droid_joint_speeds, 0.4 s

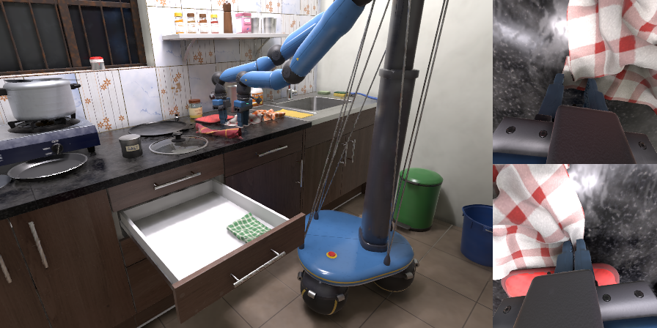R joints -1 50 27 1 -81 -151, 669 -199 814, -6 2 -100, 47 88 -1, 6. L joints -37 39 50 0 -84 10, 549 -142 820, 7 -5 -100, -46 -89 1, 32. Torso joints 683. Base. Camera 215 1294 1182, 20 -91 -37, -98 -21 -4

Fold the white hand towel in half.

[0.00, 0.08, -0.16, 0.02, 0.08, 0.00, 0.92, 0.00, 0.00, 0.00, 0.00, 0.00, 0.00, 0.66, 0.000, 0.000, 0.000, 0.000]
